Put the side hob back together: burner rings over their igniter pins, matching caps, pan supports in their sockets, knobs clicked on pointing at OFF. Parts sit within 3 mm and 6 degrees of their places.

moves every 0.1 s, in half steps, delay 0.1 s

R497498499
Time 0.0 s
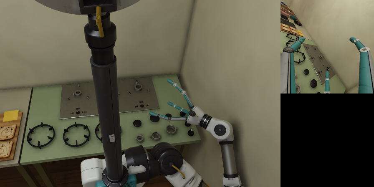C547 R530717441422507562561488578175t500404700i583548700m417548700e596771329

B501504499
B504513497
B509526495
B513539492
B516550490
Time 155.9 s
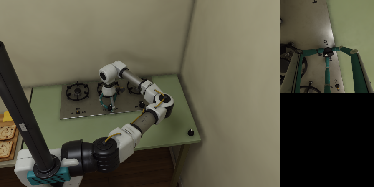C547 R458801495499600499442498418027t500482697i520511698m485510697e529729441

R500494496
hold
hold
Rt500527490i462478483m535479483
Rt500509497i486492496m513493496
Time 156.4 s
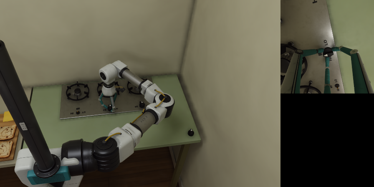C547 R458801495498600498443498418028t500481697i520511698m484510698e529729441

Rt500499500i501500500m500500501
Rt500499500i501501500m499500500
Rt500499500i501501500m499501500
Ri501501500
Rt500500499m500500499
hold
R497492499t500499500m499500499
R497468497t500492501i504502500m493504500
R504440494502496499500t500490502i504503501m492505501
R539422480504484494500t500493502i504502501
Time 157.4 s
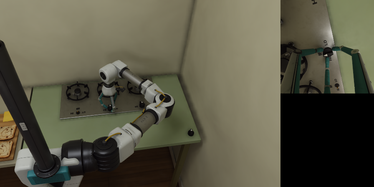C547 R458799495499600498442498418038t500476697i523513699m479512698e529728441

R580422463507472491500i502501500
R619436447508462488500i501501500m499500501
R637452438507458486500
R644468435507456484500t500499500
R646478434506454482500
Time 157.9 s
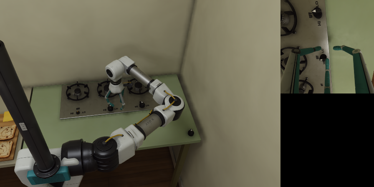C547 R475786489504600503459505409051t500469699i527516699m472516700e541721430

R647484431505454481500
R647486431505452481500
R647490431504452479500
R648492433502452480500
R648496433502454478500
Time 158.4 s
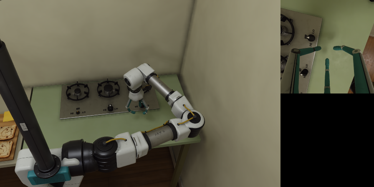C547 R506783476514598511491512401051t500468699i527516699m472516700e557717404

R648498433502454478500
R648500433501454476500e523478346
R647502431499454477500e511478348
R648506433498456475500
R645512432496456476500
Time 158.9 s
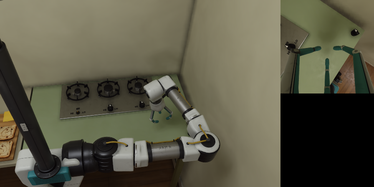C547 R538783463524595519526512404051t500468699i527516699m472516700e564712373

R646516434496458476500
R638522437497460477500e480480383
R616530446498466479500
R588534457497472482500
R552526474
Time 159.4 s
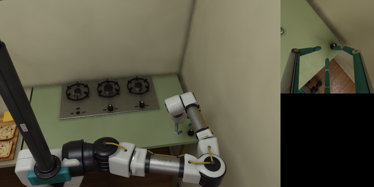C547 R565786452532591524551505414051t500468699i527516699m472516700e562707347

R523514488500490494500
hold
hold
hold
hold
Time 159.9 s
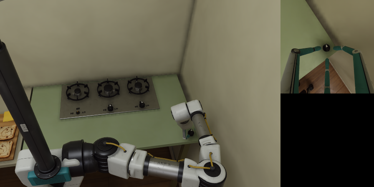C547 R574790448536589527560500420051t500468699i527516699m472516700e560706342

hold
R505504507490502508500
R514510514481502516500
R523520525470502527500
R527530528466502533500
R523538525468502533500
R516544519473502528500
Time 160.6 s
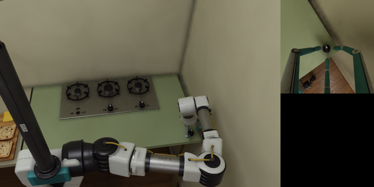C547 R577794451524596514560497420051t500468699i527516699m472516700e563707352

R509542511482500518500
R503534503t500503500i498498500m503499500
R499520498497500503500t500505500i496498500m504498500
R498508496t500501500i498499500m502499500
Rt500509498i488493497m512493497
